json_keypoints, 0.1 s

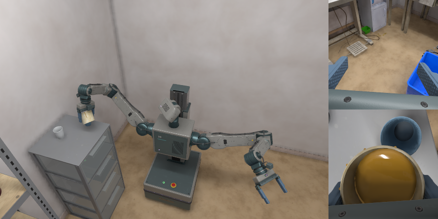R 294 -562 103, 25 -5 -97, -92 31 -25, 87. L 477 656 42, 63 64 -44, 69 -72 -8, 110. Camera 1171 295 1064, -74 -24 -63, -30 95 -1
{"right": {"points": [264.0, -556.1, 219.2, 343.1, -578.6, 116.8, 245.0, -545.0, 89.7]}, "left": {"points": [401.8, 579.1, 95.3, 521.6, 609.3, 37.2, 432.1, 703.1, 47.1]}}

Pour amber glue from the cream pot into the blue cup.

{"right": {"points": [259.1, -563.1, 218.0, 337.2, -577.6, 116.3, 251.3, -546.4, 90.3]}, "left": {"points": [401.7, 579.1, 95.2, 521.5, 609.3, 37.3, 432.0, 703.1, 47.0]}}
